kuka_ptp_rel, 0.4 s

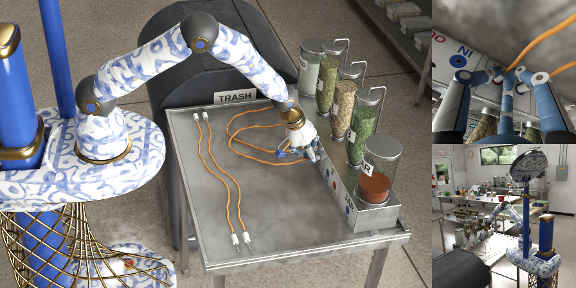R joints 9 47 15 95 -20 15 -84, 660 37 46, 41 9 -91, -20 98 0, 7, tips 0 -14 145, 7 7 143, -3 10 143. Torso joints 537. Base. Camera 310 -1308 1205, 4 77 -63, 100 -4 2

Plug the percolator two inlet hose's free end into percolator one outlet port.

PTP_REL {A1 0.63, A2 -0.64, A3 0.53, A4 0.83, A5 0.13, A6 0.34, A7 -0.19}
GRIP(30.9)
SET_thumb({thumb_x 0.0, thumb_y -27.1, thumb_z 12.2})
SET_index({index_x 31.1, index_y 17.5, index_z 16.8})
SET_middle({middle_x -30.6, middle_y 12.9, middle_z 16.5})
